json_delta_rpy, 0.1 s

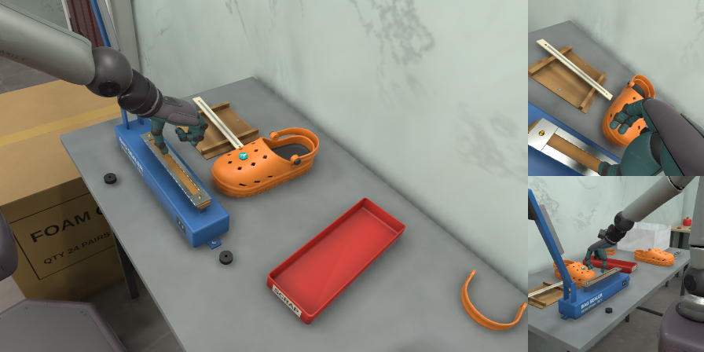R 486 -93 925, 2 -1 -100, 99 -12 2, 47, tips 15 15 124, 24 77 126, 6 78 125, -10 40 66, -22 39 60. Camera 144 -644 1468, 54 47 -70, 73 -68 9

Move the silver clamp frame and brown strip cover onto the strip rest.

{"arm": {"position": {"x": -2.1, "y": -1.0, "z": -8.8}}}
